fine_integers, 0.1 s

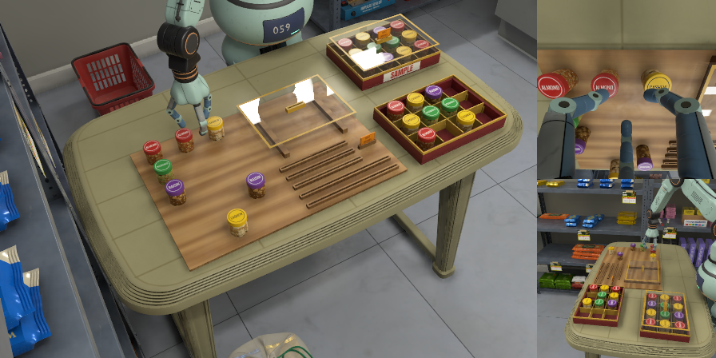R 329 -415 95, 0 0 -100, 50 87 0, 56, tips 0 -37 147, 31 18 147, -31 18 146. Base. Camera 1420 -711 1048, -62 28 -73, 47 88 -6
32945,-41484,9483,-8127,-30316,-69,5644,0,-3666,14681,3128,1813,14668,-3108,1788,14629,0,0,0

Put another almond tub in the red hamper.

31787,-44099,9453,-8130,-30314,25,5659,0,-3674,14679,3141,1811,14662,-3106,1781,14622,-4,-1,0
